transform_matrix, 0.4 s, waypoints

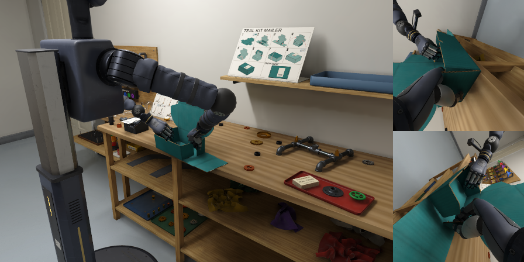R 521 -117 830, 41 6 -91, 1 100 6, 0, tips 15 38 124, 21 50 124, 4 54 126, -12 56 120, -27 57 110. L 531 131 814, 62 -7 -78, 12 99 0, 21, tips 14 -43 122, 19 -80 124, 2 -77 125, -13 -73 122, -28 -75 109. Base. Camera -461 -1004 1381, 70 64 -33, 67 -74 -1
right matrix: -0.913 0.006 0.407 0.521 0.032 0.998 0.057 -0.117 -0.406 0.065 -0.912 0.830; gripper: 0.000; thumb: 0.015 0.038 0.124; index: 0.021 0.050 0.124; middle: 0.004 0.054 0.126; ring: -0.012 0.056 0.120; little: -0.027 0.057 0.110
left matrix: -0.774 0.122 0.622 0.531 0.097 0.992 -0.075 0.131 -0.626 0.003 -0.780 0.814; gripper: 0.021; thumb: 0.014 -0.043 0.122; index: 0.019 -0.080 0.124; middle: 0.002 -0.077 0.125; ring: -0.013 -0.073 0.122; little: -0.028 -0.075 0.109
base: 0.000 0.000 0.000

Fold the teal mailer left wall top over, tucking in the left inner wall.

right matrix: -0.916 0.011 0.402 0.523 0.038 0.998 0.057 -0.116 -0.400 0.068 -0.914 0.827; thumb: 0.020 0.051 0.120; index: 0.020 0.040 0.119; middle: 0.004 0.051 0.124; ring: -0.012 0.055 0.119; little: -0.026 0.052 0.108
left matrix: -0.762 0.136 0.633 0.531 0.105 0.991 -0.086 0.131 -0.639 0.001 -0.769 0.794; gripper: 0.009; thumb: 0.017 -0.051 0.119; index: 0.021 -0.085 0.125; middle: 0.004 -0.081 0.124; ring: -0.012 -0.076 0.121
